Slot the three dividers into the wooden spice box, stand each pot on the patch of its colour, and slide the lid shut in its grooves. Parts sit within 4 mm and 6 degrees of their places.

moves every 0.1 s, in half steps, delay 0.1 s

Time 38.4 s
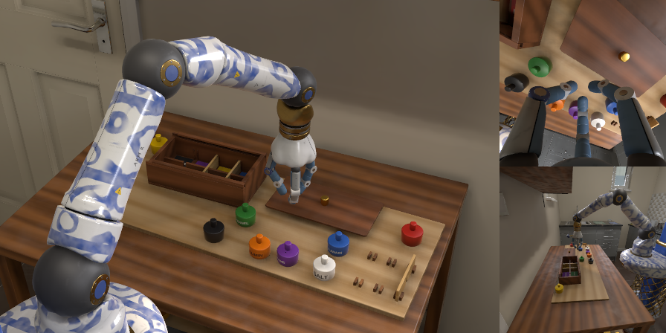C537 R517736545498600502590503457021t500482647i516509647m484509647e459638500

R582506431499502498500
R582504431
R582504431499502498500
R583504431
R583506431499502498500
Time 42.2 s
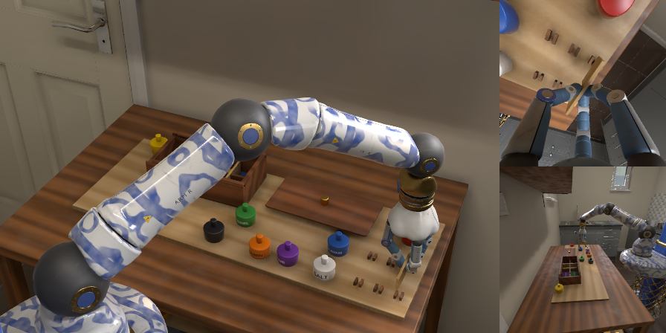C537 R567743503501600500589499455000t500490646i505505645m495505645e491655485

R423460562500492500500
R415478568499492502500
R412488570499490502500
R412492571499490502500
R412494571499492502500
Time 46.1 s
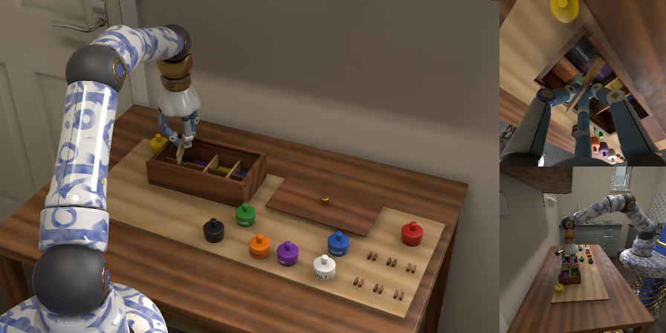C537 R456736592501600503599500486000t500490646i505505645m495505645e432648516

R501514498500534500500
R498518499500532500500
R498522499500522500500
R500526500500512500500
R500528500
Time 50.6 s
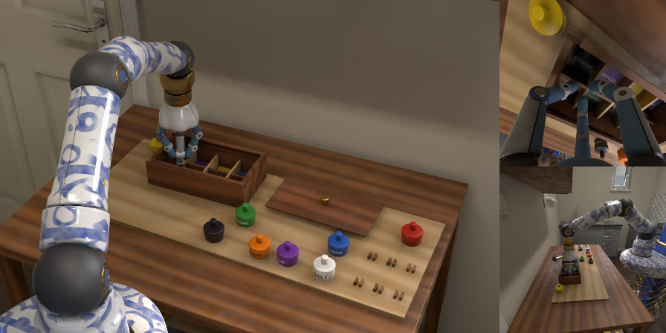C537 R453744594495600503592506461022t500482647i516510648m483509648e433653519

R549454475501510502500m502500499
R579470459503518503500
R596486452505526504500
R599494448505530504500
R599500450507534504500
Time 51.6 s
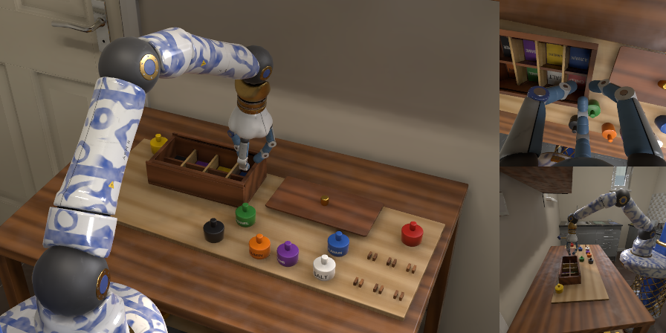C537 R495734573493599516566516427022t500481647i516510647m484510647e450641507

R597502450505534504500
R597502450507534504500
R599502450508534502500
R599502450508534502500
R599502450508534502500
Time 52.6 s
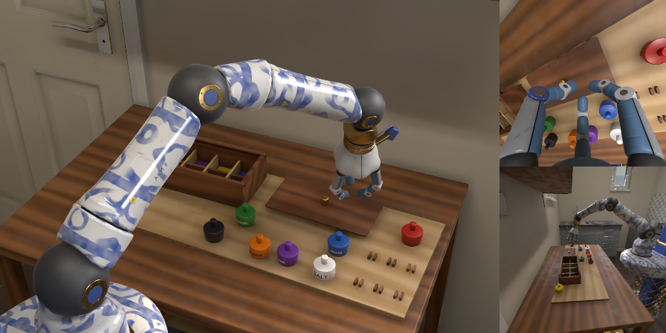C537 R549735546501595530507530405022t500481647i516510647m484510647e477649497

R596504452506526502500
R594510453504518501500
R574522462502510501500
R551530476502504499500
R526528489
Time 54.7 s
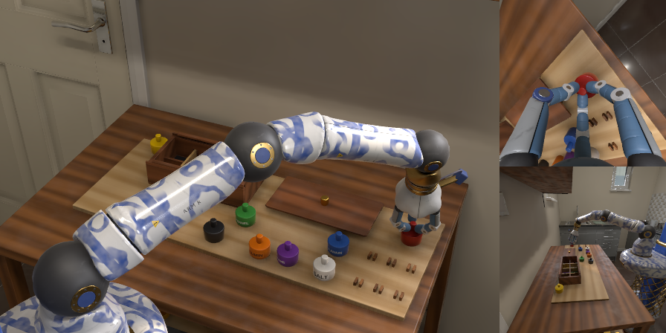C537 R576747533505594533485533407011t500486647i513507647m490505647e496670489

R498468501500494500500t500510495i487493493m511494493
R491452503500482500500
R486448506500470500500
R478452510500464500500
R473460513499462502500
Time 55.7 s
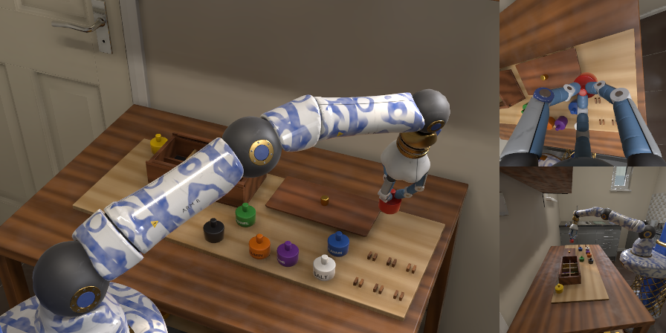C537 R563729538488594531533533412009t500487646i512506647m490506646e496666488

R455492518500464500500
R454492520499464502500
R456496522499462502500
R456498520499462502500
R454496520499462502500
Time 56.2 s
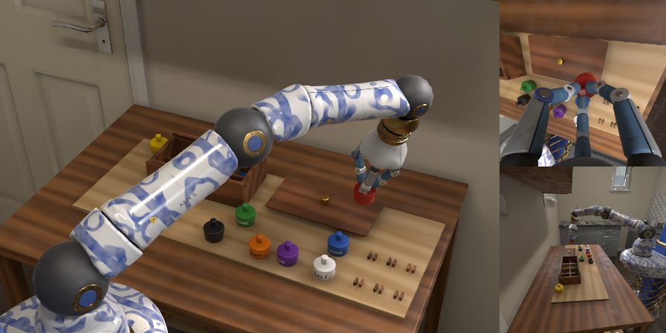C537 R552728543479594526559533426009t500487646i512506647m490506646e492664491

R454496520500462500500
R456496520500462500500
R456496520499462502500
R454496522499464502500
R442496526499468502500
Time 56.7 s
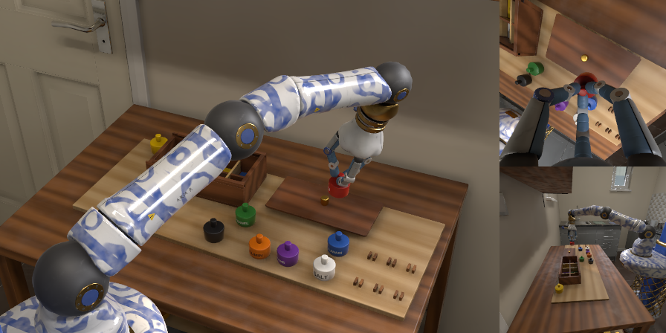C537 R539727549470594516582533454009t500487646i512506647m490506646e489664496

R435494528500472500500e460474528
R447494524500470500500
R461496519502466501500i487493493
R473498513502462501500
R476498511500462500500
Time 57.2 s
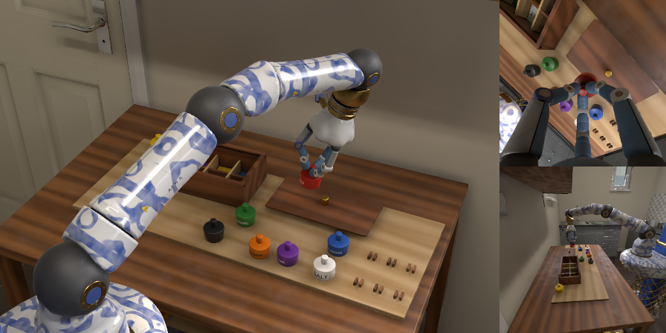C537 R526726555467594507592533481009t500487646i512507647m490506646e481660501

R478498512500462500500
R478498510500462500500
R479498508500464500500
R478498510502464501500
R478498510502462501500
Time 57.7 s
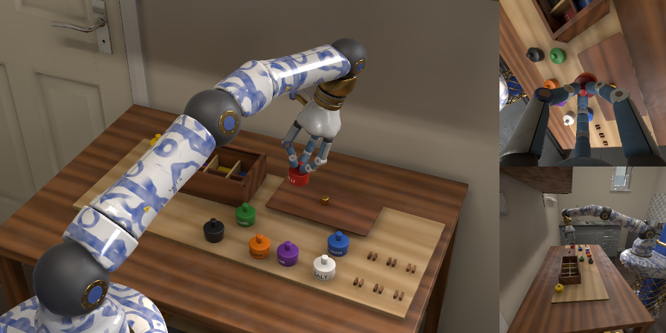C537 R520726557467594495593533514009t500487646i512507647m490506646e480664505

R478498510500462500500
R478498510500462500500
R478498510500462500500
R478498510500464500500
R478498510500464500500t501508496i487492492
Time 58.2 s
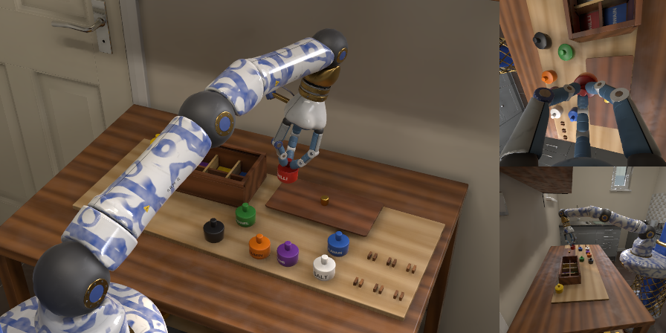C537 R514725560471595486584533543009t500488646i512507647m490506646e477667509

R478498510502462501500
R478498510502462501500
R476496510501462498500
R478498510501464498500
R478498510500464500500
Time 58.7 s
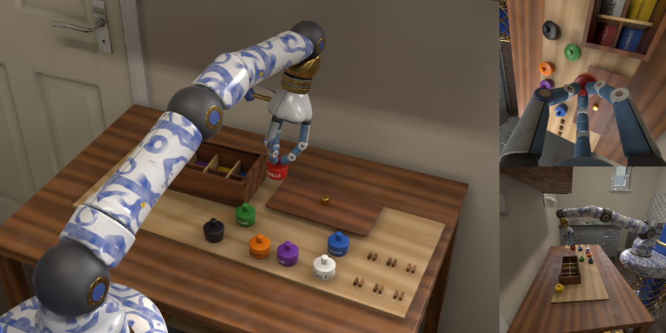C537 R508725562478595477562531572009t500487646i512506646m490506646e472666512

R478498510500462500500
R476496510502462499500
R477496508502464499500
R479498508500464500500
R478498510500462500500
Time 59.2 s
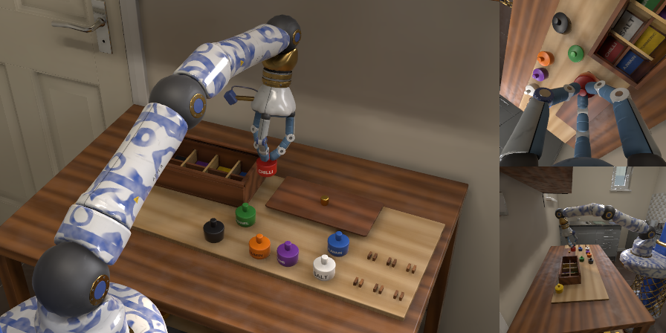C537 R502724565488595472534530589009t500487646i512506646m490506646e465662514

R478498510500462500500
R476496510501462498500
R478498510501462498500
R477498508502462501500
R477498508502464501500
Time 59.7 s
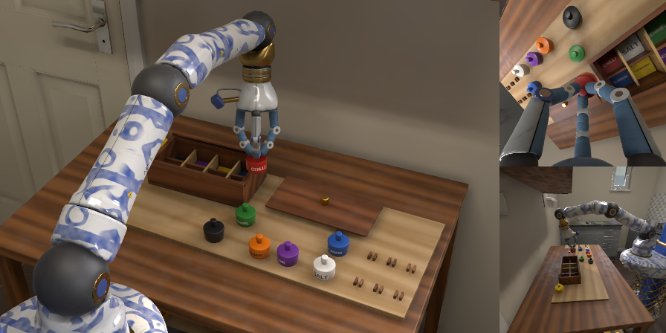C537 R497724568499595470501530595009t500487646i512506646m490506646e458657516

R476498510500464500500
R474498511501464498500
R471500512501464498500
R464506514500474500500
R461512518500486500500
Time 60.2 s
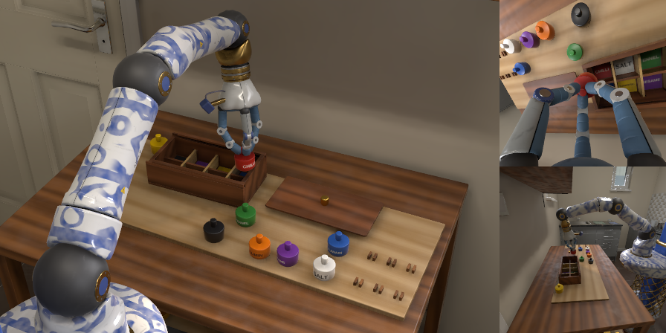C537 R490724570509596472470529591009t500487646i512506646m490506646e451651515

R474516511
R489516503
R498510499502500501500
hold
hold
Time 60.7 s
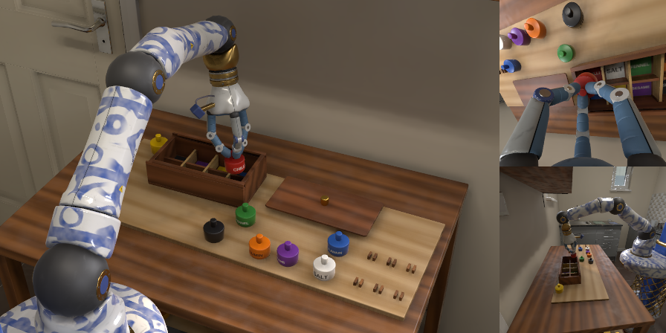C537 R485728572510596473466529590009t500487646i512506646m490506646e448651515

hold
R502504501503508505500
R504510501506514508500e509506505
R504528501504512507500
R499544502
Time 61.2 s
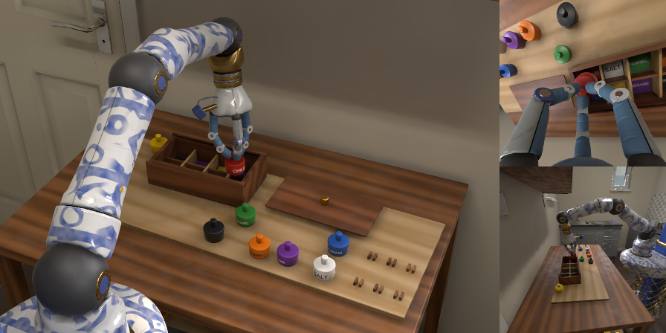C537 R486729573505597475471525592009t500487646i512506646m490506646e449652515

R499554502
R500554500
R500546500t501508497i486491492
R500536500t501508497
R499522502t501508497
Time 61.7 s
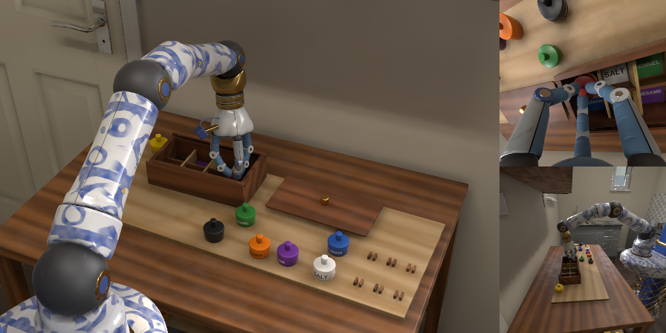C537 R485743573504597475472525593009t500487646i512506646m490505646e450656518

R499514502t501508496
R500506500t501508496m511496494
hold
hold
Rt501504498i493496496m505498497
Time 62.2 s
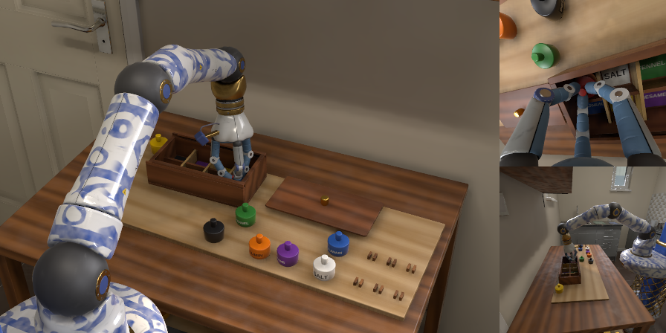C537 R485745573504597475472525593009t500487647i512506647m490506646e451658519

R500500500t500499500i499500500m500499500
Ri501500500m499500500
Rt500499500i501501500m499501500
Rt500498500i502501500m498502500
hold
R500496500t500498500i502501500
R500482500i501500500
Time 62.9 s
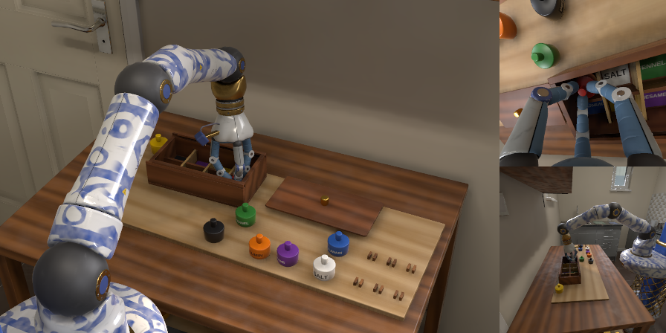C537 R485746573504597475472525593015t500484647i514508647m488507647e451658519

R501464498t500499500i501501500m497501500
R509448492500498500500t500498500i502501500m497502500
R520440483500492500500m497502500
R540450464501480498500i501501500
R558468446501468498500
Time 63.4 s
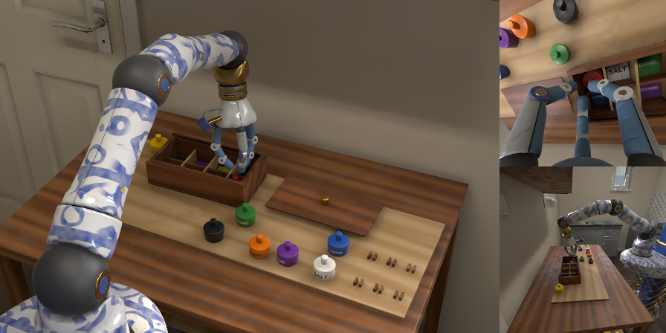C537 R487735571504597475469525592020t500482647i516509647m485509647e451653516

R569484437499462498500
R570496435499462498500
R570502435499462496500
R570504435499462496500
R571504438499462496500
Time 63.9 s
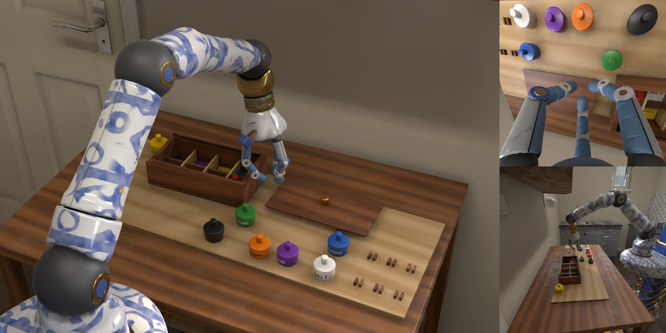C537 R507732554516597480439526575021t500481647i516509647m484509647e455641505

R571504438499462498500
R570504435501462498500
R570504435501462496500
R572506434499464496500
R572512436499468498500
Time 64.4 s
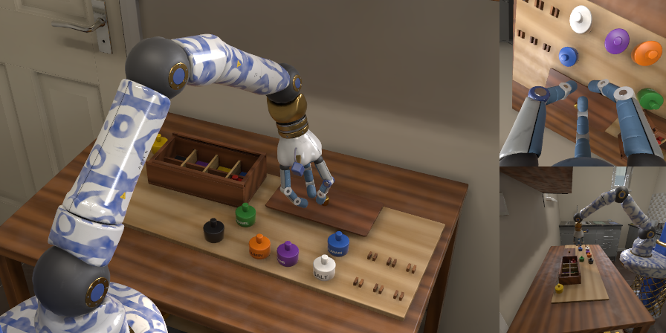C537 R526733537524596487417528549021t500481647i516509647m484509647e461634494

R557528448501480498500
R540538464
R520534481
R506524493
R500512500
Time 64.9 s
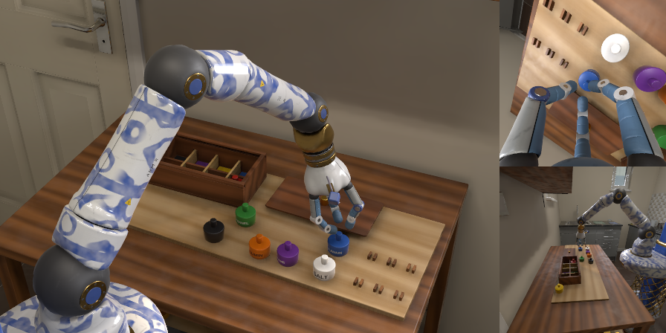C537 R538740527527596490412528539021t500481647i516509647m484509647e469635489

hold
hold
hold
R498508499498500499500
R498516501496500501500t500504500i497498500m503498500
R498522501496500501500t500506500i495497500m505497500
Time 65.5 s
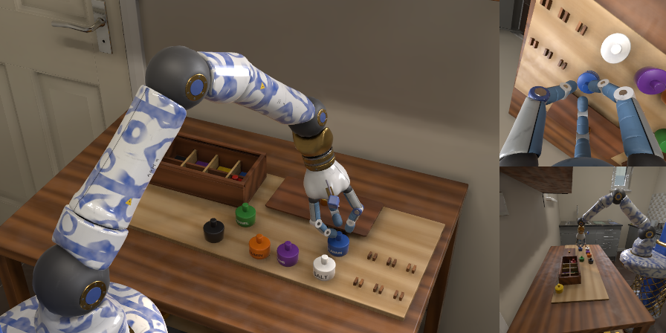C537 R538742527527596490413529539021t500481647i516509647m484509647e469636490

R499522502t500506500i495497500
R499516502t500506500i494497500m505497500
R500510500t500502500i497498500m505497500
R500506500t500504498i496498498m503498498
Rt500509495i490495494m509495494
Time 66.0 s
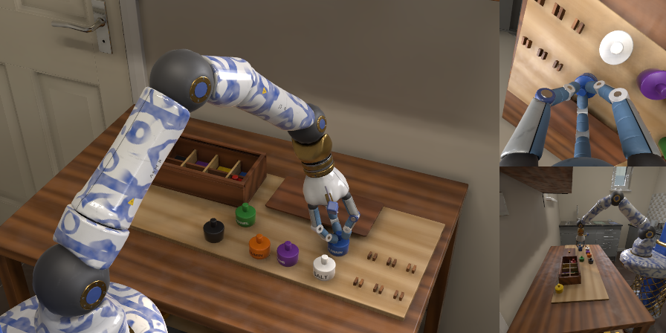C537 R537747527527596488412529538011t500486648i512506648m489506648e470639492

Rt500514492i484492490m514493490
Rt500515492i483491489m516492490
R500498500
R499486502
R497468503500498500500t500512494i486493492m513493493
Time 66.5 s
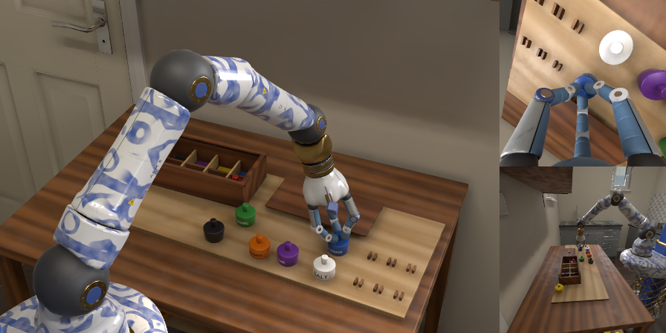C537 R537747527527596488412529538008t500488647i511506646m490506646e470639492

R488444513500490500500t500510495i488494493m511494494
R477428527500482500500
R461430545501474502500
R450446562501470502500i488493493
R443464572499468502500e470490510
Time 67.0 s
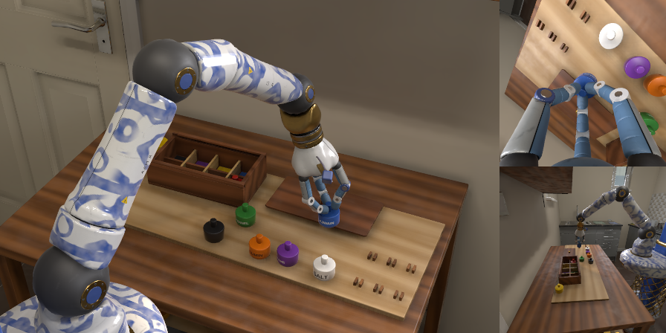C537 R531731535528596493407529525009t500488647i511506647m489506646e465632488

R437478577499466504500
R435486578501466504500
R436490579501468502500
R434492580501468502500
R434492580501468502500
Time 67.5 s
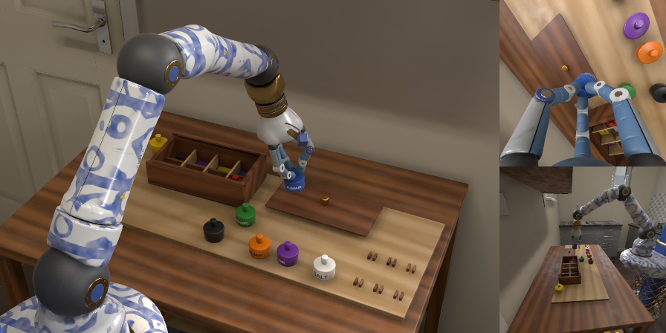C537 R514726556527596501404527496009t500488647i511506647m489506646e459631492

R436492579501468504500
R436492579501468504500
R437492577501472502500
R440494574502476501500
R450504560502486501500
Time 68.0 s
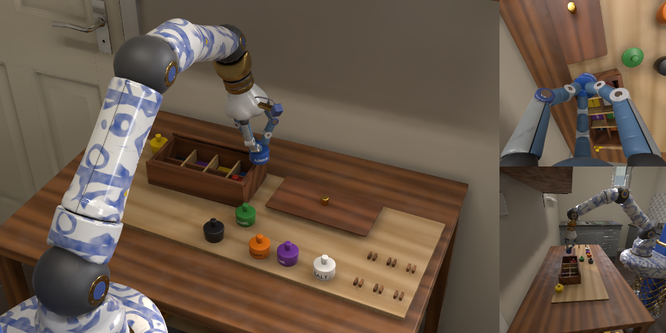C537 R498724575523597507407524471009t500488647i511506647m489506646e456636499

R466514542
R483516522
R494514507
R500508500
R500502500500498500500
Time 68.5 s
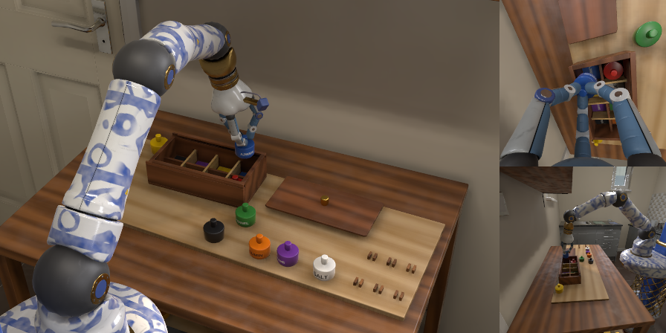C537 R490728585522597509409524466009t500488647i511506647m489506646e454641505

hold
hold
R503504497500492500500
R503510497500484500500
R503526497499486502500
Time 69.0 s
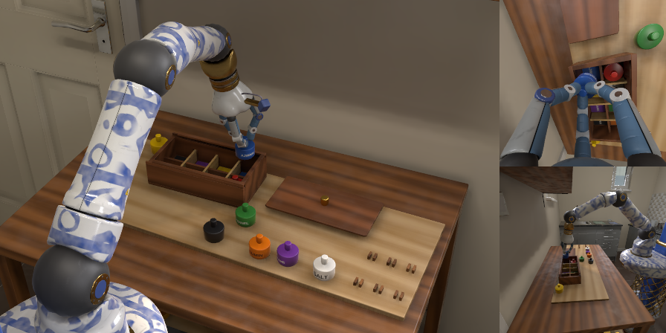C537 R491728585522597510411524461009t500488647i511506647m489506646e455641505

R502544499
R502554501
R498556499
R498546499
R500534500
